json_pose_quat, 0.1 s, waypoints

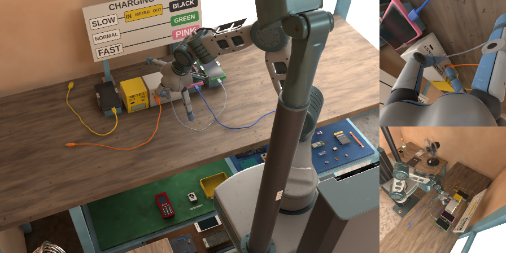R 571 165 83, 41 11 -91, -28 96 -1, 22, tips 0 -19 158, 124 0 138, 0 22 159, -124 0 138. Base. Camera -488 534 1123, 62 -26 -74, -38 -92 0
{"arm": {"position": [0.571, 0.165, 0.083], "rotation": [0.215, -0.141, 0.966, 0.026], "gripper": 0.022, "thumb": [0.000, -0.019, 0.158], "index": [0.124, 0.000, 0.138], "middle": [0.000, 0.022, 0.159], "ring": [-0.124, 0.000, 0.138]}, "base": [0.000, 0.000, 0.000]}

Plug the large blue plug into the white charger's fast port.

{"arm": {"position": [0.572, 0.166, 0.114], "rotation": [0.214, -0.136, 0.967, 0.025], "gripper": 0.019, "index": [0.125, 0.000, 0.137], "middle": [0.000, 0.020, 0.158], "ring": [-0.125, 0.000, 0.138]}, "base": [0.000, 0.000, -0.001]}
